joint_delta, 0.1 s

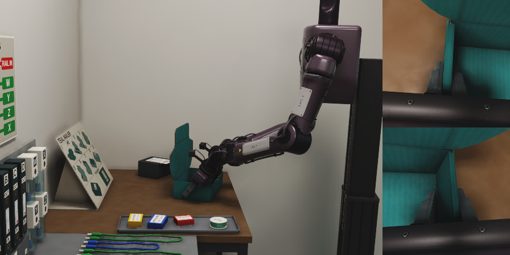R joints 4 3 -31 71 43 -42 -8, 530 -186 31, 58 -32 -75, -8 -94 34, 30. L joints 14 9 -48 69 13 -44 34, 547 42 29, 60 -5 -80, -8 -100 0, 9. Torso joints 939. Base. Camera 203 1823 589, 18 -97 -16, -98 -19 3

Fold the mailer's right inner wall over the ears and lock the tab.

R506495506465483525519497 L500497494481499522501497 T498 B500500500
